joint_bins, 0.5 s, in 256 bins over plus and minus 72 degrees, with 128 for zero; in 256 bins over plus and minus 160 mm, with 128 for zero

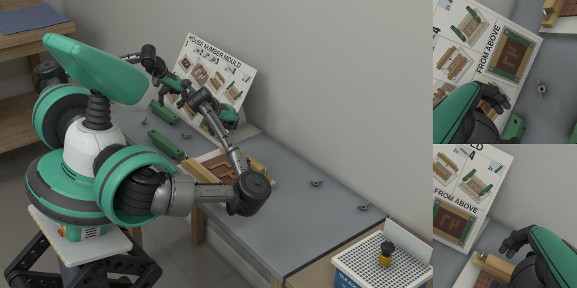R joints 82 21 -64 113 39 -94 80, 513 62 147, 9 25 -96, 100 -1 9, 44, tips 15 18 124, 24 76 126, 6 76 125, -10 40 66, -21 39 60. L joints 78 80 -56 118 74 -77 7, 497 341 119, -5 29 -95, -90 39 17, 45, tips 15 -17 124, 24 -77 125, 6 -76 125, -10 -40 66, -21 -39 59. Torso joints 183. Base. Camera -401 -1174 1089, 49 68 -55, 81 -59 0

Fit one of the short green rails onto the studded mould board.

127 97 115 115 118 121 143 117 128 128 128 128 128 128 128 128 128 128 128 128 128 128 128 118 146 124 131 103 155 158 119 128 128 128 128 128 128 128 128 128 128 128 128 128 128 128 128 128 128 128
